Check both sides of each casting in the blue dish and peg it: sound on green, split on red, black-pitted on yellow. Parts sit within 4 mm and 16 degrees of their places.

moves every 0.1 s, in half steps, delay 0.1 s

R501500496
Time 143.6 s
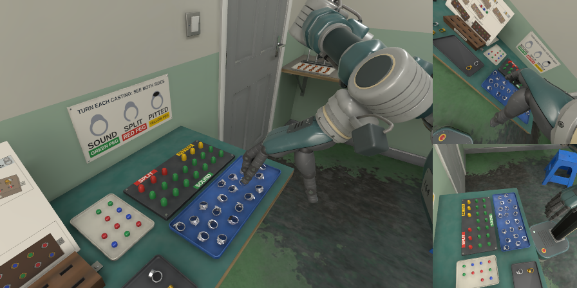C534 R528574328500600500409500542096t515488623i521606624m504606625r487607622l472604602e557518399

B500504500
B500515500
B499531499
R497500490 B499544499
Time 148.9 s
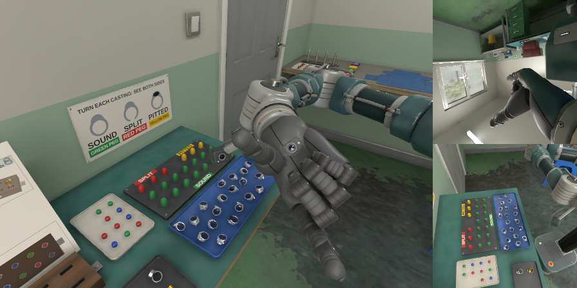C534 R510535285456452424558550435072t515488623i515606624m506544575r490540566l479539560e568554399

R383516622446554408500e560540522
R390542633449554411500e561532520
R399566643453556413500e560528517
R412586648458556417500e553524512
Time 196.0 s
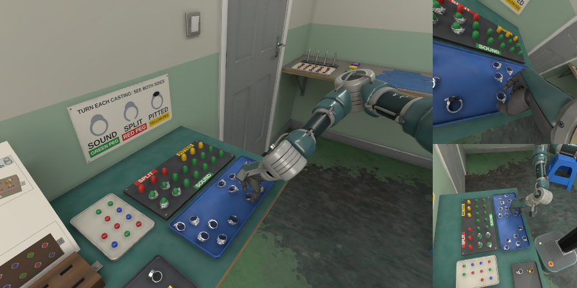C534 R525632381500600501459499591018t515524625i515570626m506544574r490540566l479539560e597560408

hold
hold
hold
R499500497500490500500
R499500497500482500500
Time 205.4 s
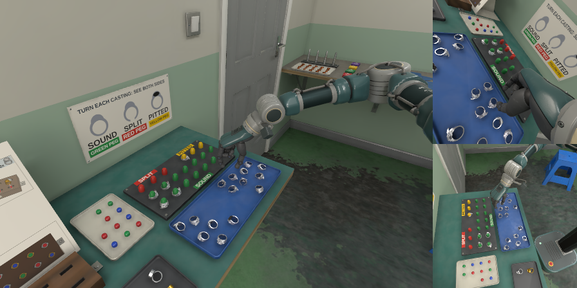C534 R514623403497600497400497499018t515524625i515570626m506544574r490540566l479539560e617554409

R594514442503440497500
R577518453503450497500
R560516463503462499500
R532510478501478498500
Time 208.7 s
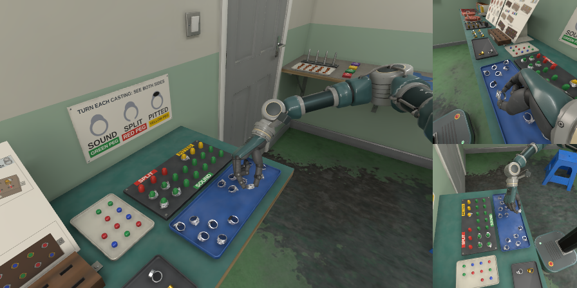C534 R523617377512580441402499480011t515528625i515564626m506544572r490540564l478539558e620556408

R436450483437526480500e448530501
R432446493437526480500e451544498
R428444502437524480500e453550494
R427444512437524480500e454554491
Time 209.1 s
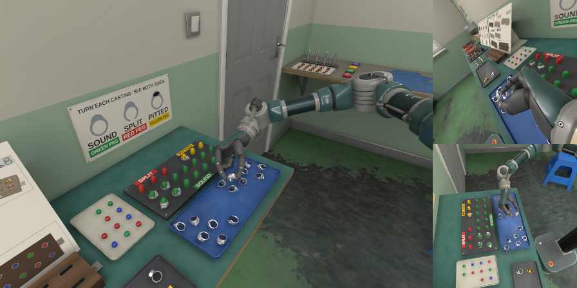C534 R508605373507543410400509497011t515528625i515564626m506544572r490540564l478539558e609561409

R425446520439524480500e456556487
R436454522449522482500e463552485
R448462523460518486500e469544486
R466476515473512492500e478530489
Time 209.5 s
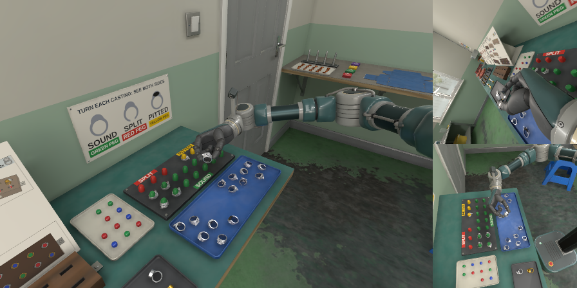C534 R493593378495503400403523506011t515528625i515564626m506544572r490540564l478539558e600572406

R485490505486506497500
hold
hold
hold
hold
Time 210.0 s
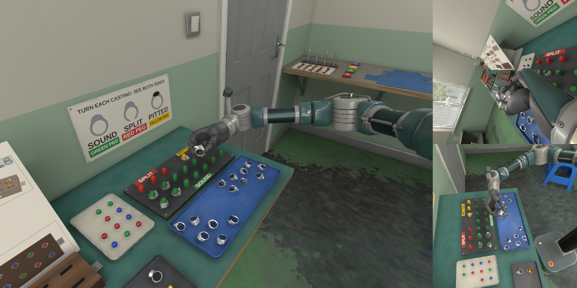C534 R490591379491494401404526507011t515528625i515564626m506544572r490540564l478539558e597576405

hold
hold
R500500496
hold
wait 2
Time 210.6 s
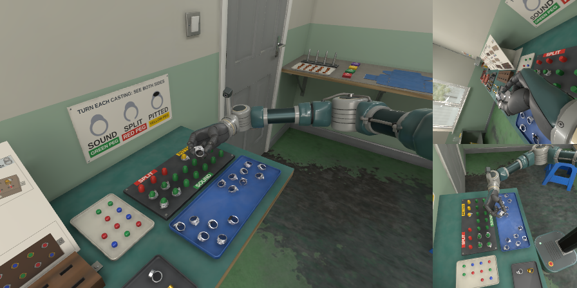C534 R490591379491494401404526507011t515528625i515564626m506544572r490540564l478539558e597576405

R500508489514496503500
R498520482528492507500e487510495
R494532476540488507500e482520491
R491542475550486509500e478522489
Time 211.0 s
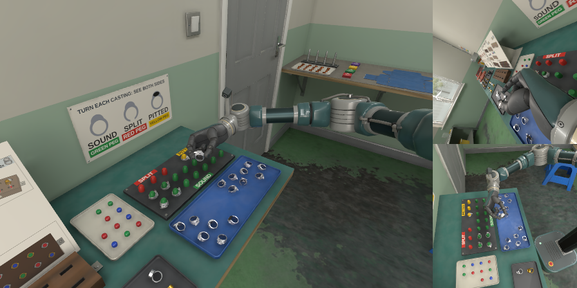C534 R489595377494507400403522507011t515528625i515564626m506544572r490540564l478539558e596576405

R487546480558484512500e475508492
R486548486561484513500e473490498
R484546498561484513500
R481544505561484513500
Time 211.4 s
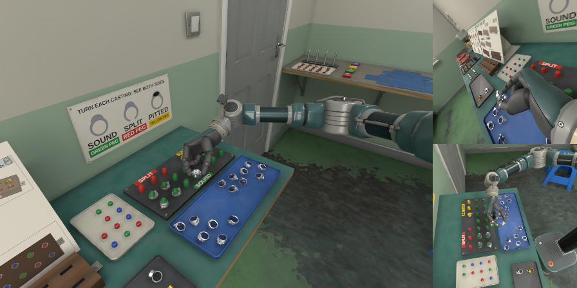C534 R487606375503546412401512503011t515528625i515564626m506544572r490540564l478539558e591578403

R478542513563484514500
R475536520563482514500
R472528528561482513500
R469522535561484513500
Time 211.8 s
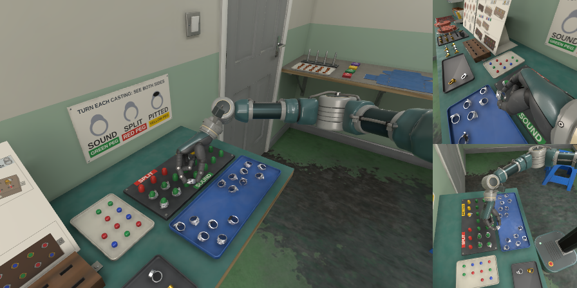C534 R482616380506581441400503494011t515528625i515564626m506544572r490540564l478539558e585574403

R465514540561484513500
R464508542561484513500
R462504543559484513500e468474494
R462504543556486511500
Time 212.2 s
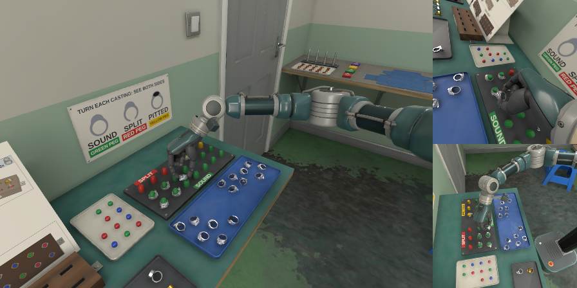C534 R474620390503598482402499482011t515528625i515564626m506544572r490540564l478539558e579570402

R466508536548488510500
R475514525536490508500
R488516515519496505500
R497514503
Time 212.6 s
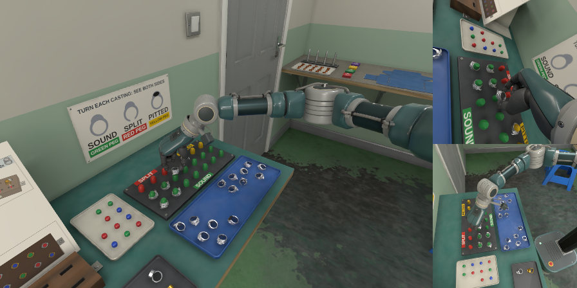C534 R467622399497599513403500474011t515528625i515564626m506544572r490540564l478539558e573567400

R501510498502500501500
R501502496
hold
hold
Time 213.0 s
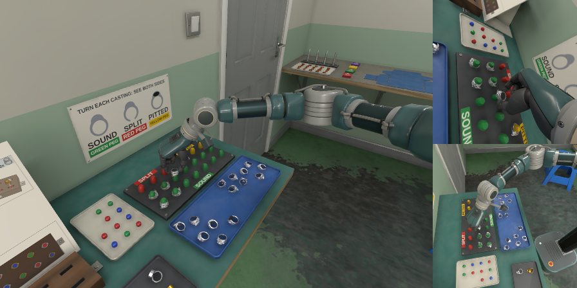C534 R467624399496599514404500474011t515528625i515564626m506544572r490540564l478539558e573568400

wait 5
R503502499
R503508499
R501514496
R500518496
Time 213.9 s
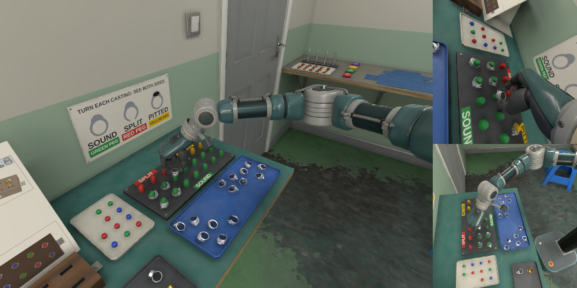C534 R467625400496599514403500474011t515528625i515564626m506544572r490540564l478539558e573568400

R501522496
R501520496
R501514496
R501508498
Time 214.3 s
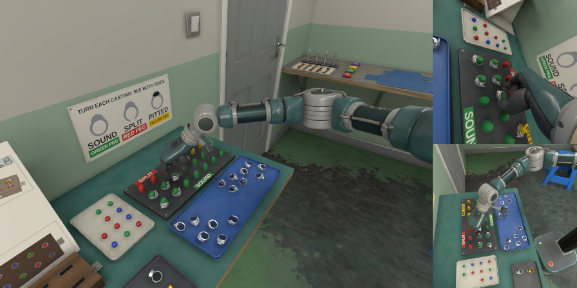C534 R467630399496599514403500474011t515528625i515564626m506544572r490540564l478539558e573571399

hold
hold
R501498496
hold
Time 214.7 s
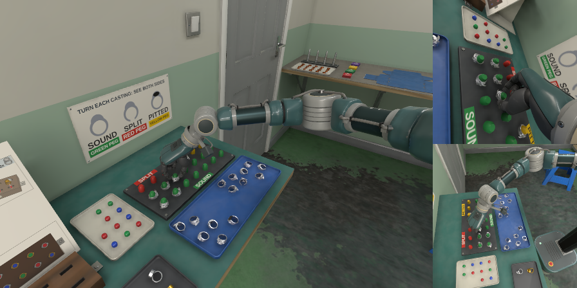C534 R467631400496599514403500474011t515528625i515564626m506544572r490540564l478539558e573571399

Rt500502499
Rt500501500i500499500
R501496496t500499500i500501500
R501492496t500499500i500502500
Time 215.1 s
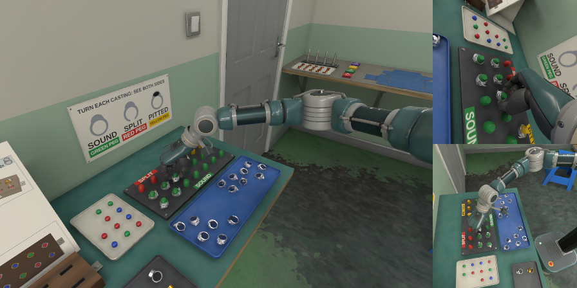C534 R467631399496599514403500474011t515528624i515564626m506544572r490540564l478539558e573571399

R501486498t500498500i500502500
R501476498t500497500i500503500
R504466495500498500500t500496500i500505500m500500501r500500501l500500501
R520464482498488499500i500504500r500500502
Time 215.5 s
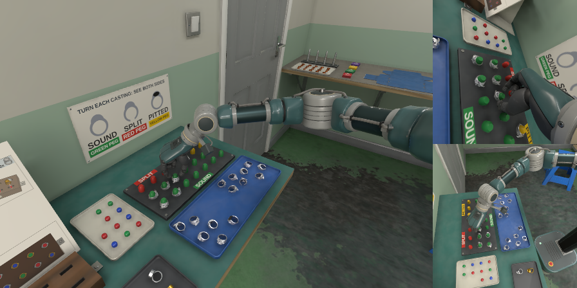C534 R467628399496599514404500474014t515526625i515567626m506544572r490540564l478539558e573570400

R542472465497474497500m500500502e526488515
R562484447495458496500t501500500l501500501e538492517
R578494434495448496500
R588498425494442493500i500499500
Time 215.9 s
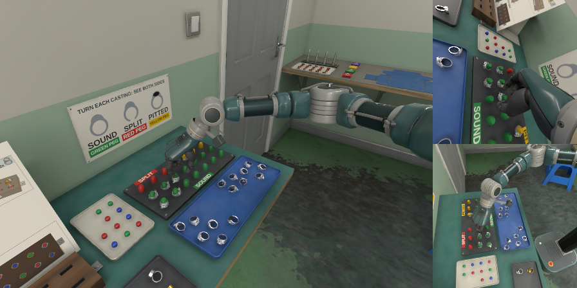C534 R474623393496599512410501457019t515523624i515571626m506544574r490540565l478539559e579568403

R592500420492438493500
R590498417492436493500
R592502418492436493500
R589508421494440493500e520504504
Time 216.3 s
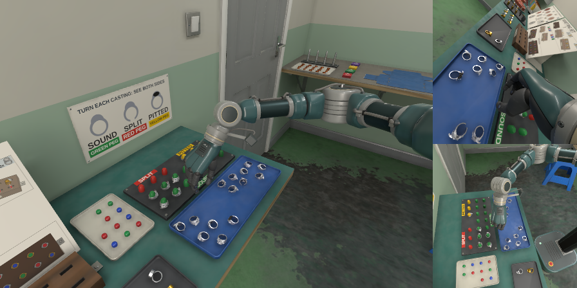C534 R493623377496600506436502423019t515523625i515570626m506544574r490540566l479539559e588569405

R585514426494444493500e516506502
R569516439494452493500e506506500
R552516454496464494500
R528510472497480497500
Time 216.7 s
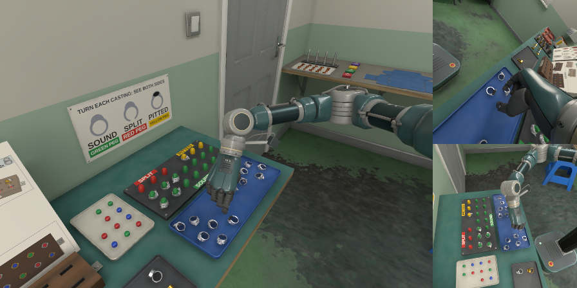C534 R510625362498600501471500404019t515523625i515570626m506544574r490540566l479539559e592570406

hold
R501500496
hold
hold
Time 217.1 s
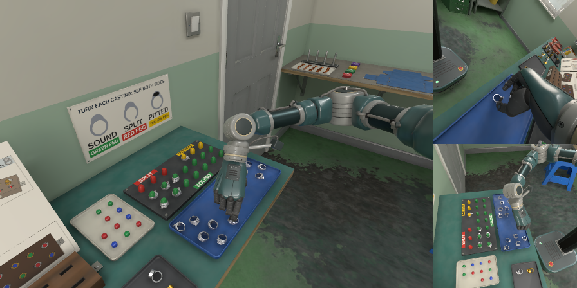C534 R513626359500600499480499402019t515523625i515570626m506544574r490540566l479539559e592571406

hold
R501512498
R501524498
R501530498
R501526498
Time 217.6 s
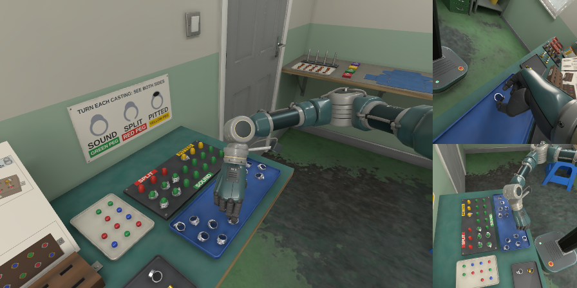C534 R513629359500600499480499402019t515523625i515570626m506544574r490540566l479539559e592572405

R501520496
R501514496
hold
hold
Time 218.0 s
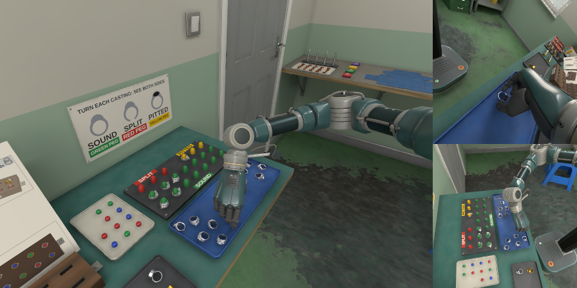C534 R513634359500600499480499402019t515523625i515570626m506544574r490540566l479539559e592574405

R499500497
hold
Rt500503500i500495500
Rt500505500i500493500
Rt500505500
R500500500t499505500i500491499
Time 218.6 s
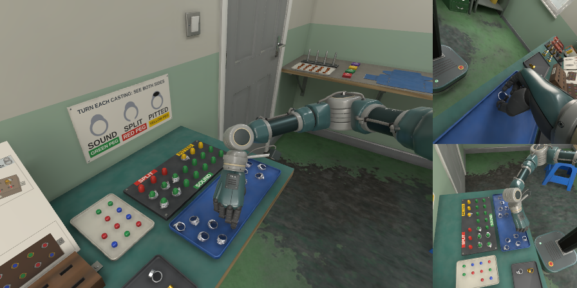C534 R513634359500600499480499402015t515526625i515567626m506544574r490540566l479539559e592574405

Rt500505500i501491499
Rt500502499i501495498
R501498498m500500499r500500499l500500499
R501490498i500496499m500500498
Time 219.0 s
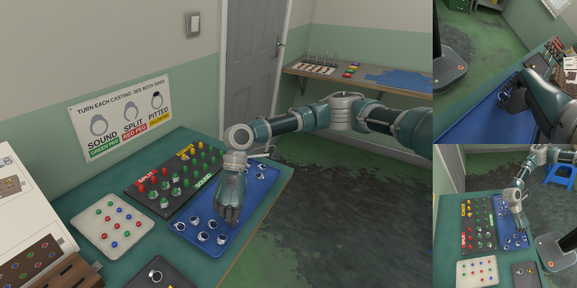C534 R513634359500600499480499402011t515528625i515563626m506544574r490540566l479539559e592574405

R501476496501500498500r500500498
R506462496493508491500i500497500m500499498l500501499
R510452497483516483500
R511448500473526475500
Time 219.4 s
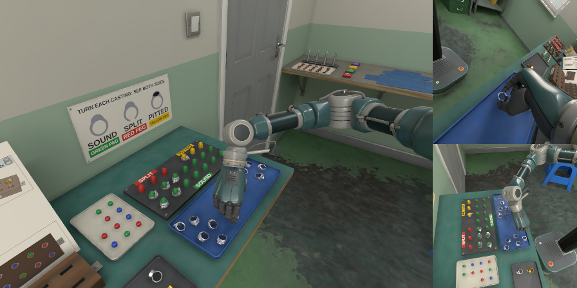C534 R513629359503600498477498403011t515527624i515563626m507544572r491540564l479539558e592573405

R508450501467532468500
R505456504463536462500
R498458506460538461500e502500501
R491460512460538461500
